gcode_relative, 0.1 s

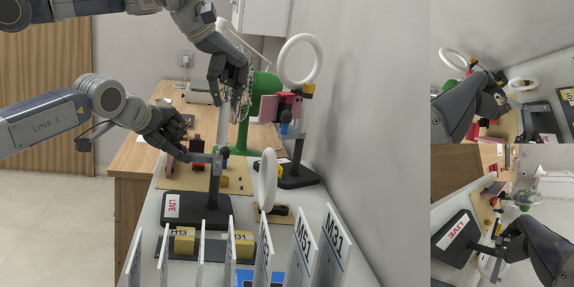R 546 87 133, 74 19 -64, -25 97 0, 7, tips 16 32 125, 16 61 126, 7 45 62, -10 42 56, -22 41 51. L 617 118 253, 1 -1 -100, -83 -56 0, 7, tips 15 -32 124, 16 -63 125, 7 -45 63, -10 -43 56, -22 -42 51. Camera 733 -658 453, -15 92 -35, 98 20 9

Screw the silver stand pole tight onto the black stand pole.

T1 G91 G1 X0.0 Y0.0 Z0.0 A0.0 B0.0 C0.0 S0.0
T2 G91 G1 X-1.9 Y-5.7 Z-0.7 A0.0 B0.0 C0.0 S0.0
